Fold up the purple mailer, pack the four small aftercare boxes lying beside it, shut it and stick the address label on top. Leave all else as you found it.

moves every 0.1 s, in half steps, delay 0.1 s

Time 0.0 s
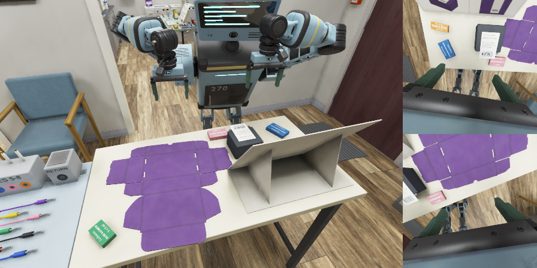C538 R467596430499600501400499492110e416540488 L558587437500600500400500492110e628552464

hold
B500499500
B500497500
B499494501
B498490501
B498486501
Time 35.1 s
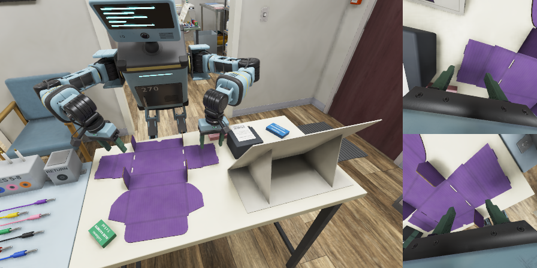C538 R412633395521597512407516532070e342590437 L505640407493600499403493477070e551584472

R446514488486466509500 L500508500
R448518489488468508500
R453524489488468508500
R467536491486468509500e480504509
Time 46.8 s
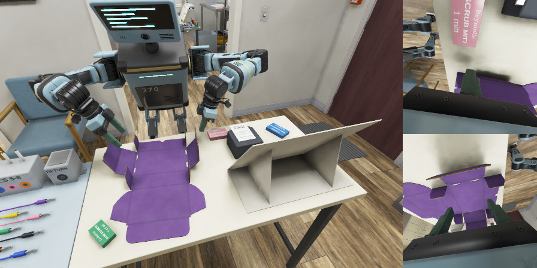C538 R420619396543590506486500599078e337586440 L495635428471596496513500401000e563579487

R594546516500500496500 L445490523503500492500
R591550515 L442492518503500492500e465470468
R588556514 L441490514500500491500
R561570509501500497500 L442490514500500491500
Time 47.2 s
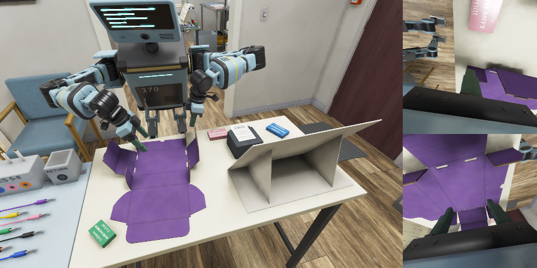C538 R443631400545589507486500599078e350589435 L483632434479598497513500401000e558574482

R531580505500500496500 L446492512501500493500
R510558502 L463494506
R502524499 L486496502
L498498501500500500500
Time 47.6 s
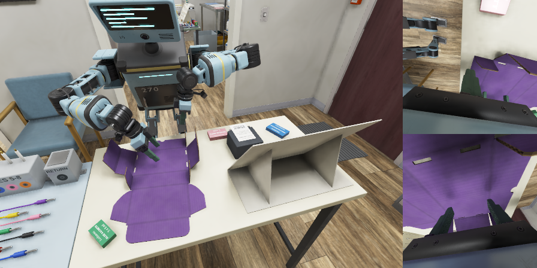C538 R450644401547588507485500599078e356597433 L473631436483599498513500401000e550570476

hold
hold
hold
hold
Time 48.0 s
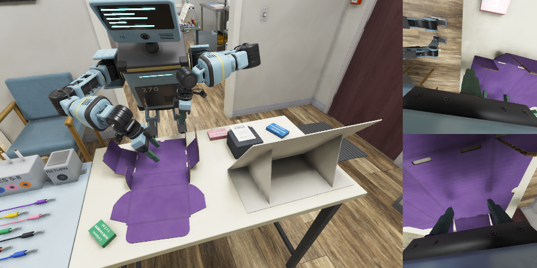C538 R450645401547588507485500599078e356598433 L473631437483599498513500401000e550569475

R517520499501502488500 L513522499501502497500
R529542495503502479500e499540503 L522540494
R521550497502502486500 L516536486501502497500
R508538498500500496500 L508518479
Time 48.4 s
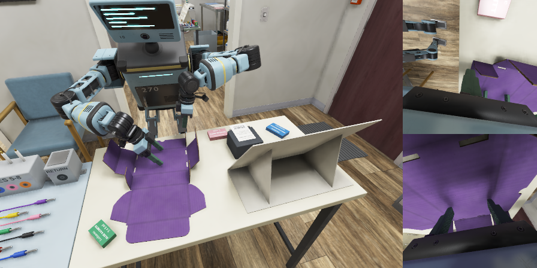C538 R453649401554584507486500599078e356602433 L475635436484599498512500401000e551572475

R501528502 L503500472
L504486461
L504482447
R499528503 L505486436e477494484
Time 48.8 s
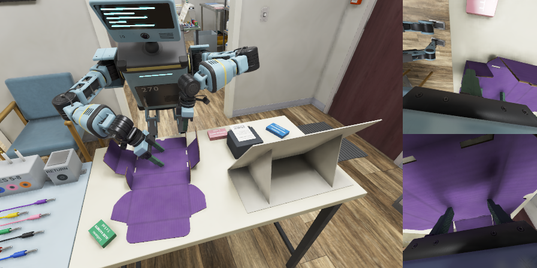C538 R454651401557582508487500599078e356604434 L476635431485599499512500401000e549573473

L508498428
L510510427
L507520430
L507526439
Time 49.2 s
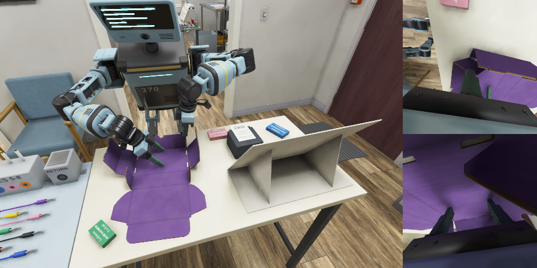C538 R454651401557582508487500599078e356604434 L478633415484599498512500401000e543573469

L507532448
L505532458
L503504474
L503472488499500498540
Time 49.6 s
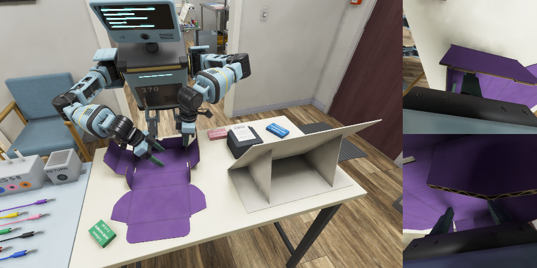C538 R454651401557582508487500599078e356604434 L478636406484599498512500401000e538577464

L506468475496500500540
L511486457494500501540
L513498448493500499540e480498490
L513500448493500499540
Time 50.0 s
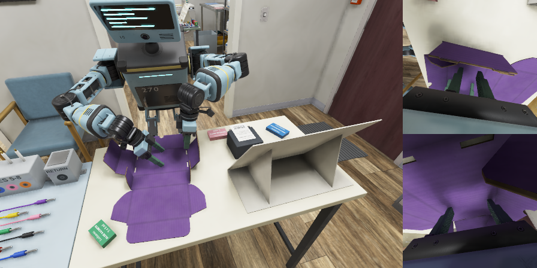C538 R454651401557582508487500599078e356604434 L480631399485599495512497401038e536576463

L511500448493500499540
L509504447493500499540
L507504448493500499536
L509504452495500498500
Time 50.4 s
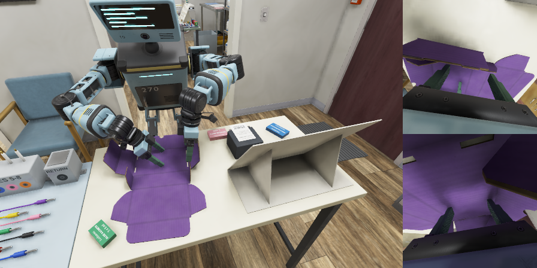C538 R454651401557582508487500599078e356604434 L482631388486598490512492401095e530577460

L505504469496500500500
L502504486
L502502495
hold
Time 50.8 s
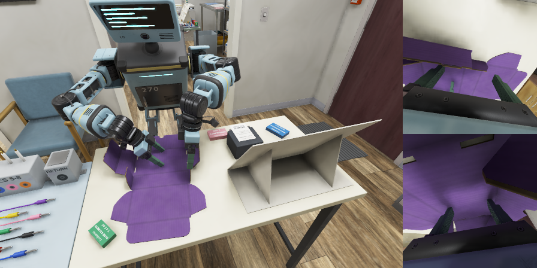C538 R454651401557582508487500599078e356604434 L483632383486598488512490401110e526579458

hold
hold
hold
L500502496
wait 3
L504526494
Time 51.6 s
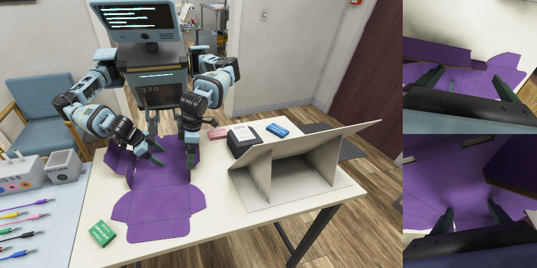C538 R454651401557582508487500599078e356604434 L483632382486598488512489401110e526579458

L506546493
L503540505
L499518518502500499500
L497496526507500501500
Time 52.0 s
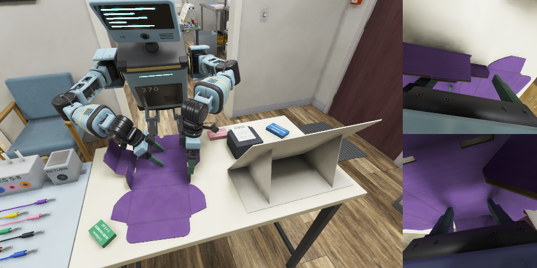C538 R454651401557582508487500599078e355604434 L483638383486598488512490401110e527582458

L495480531514500502500
L492476544521500501500
L490478553526500503500
L490484560532502503500
